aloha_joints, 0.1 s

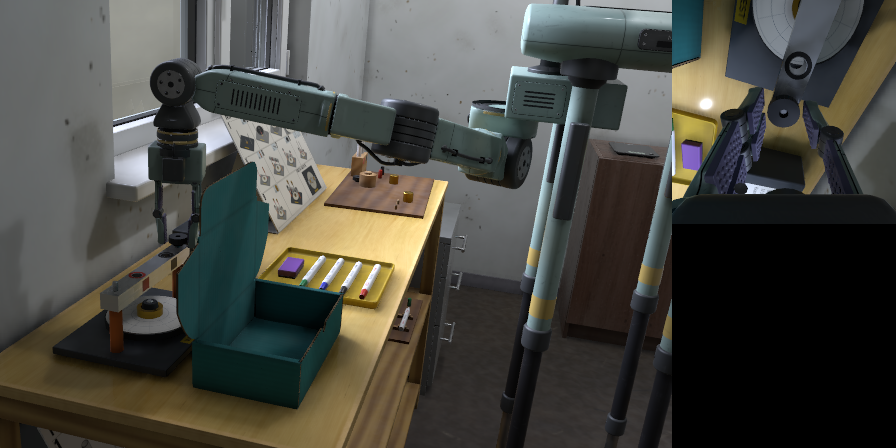R joints -70 104 90 59 -102 -97 -97, 719 417 133, 0 0 -100, 95 30 0, 37. Torso joints 618. Base. Camera 232 1385 521, 21 -92 -32, -97 -25 7
[-1.228, 1.822, 1.573, 1.025, -1.787, -1.701, -1.688, 0.31, 0.618, 0.000, 0.000, 0.000]

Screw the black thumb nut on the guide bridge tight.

[-1.227, 1.847, 1.614, 1.024, -1.830, -1.680, -2.169, 0.31, 0.616, 0.000, 0.000, 0.000]
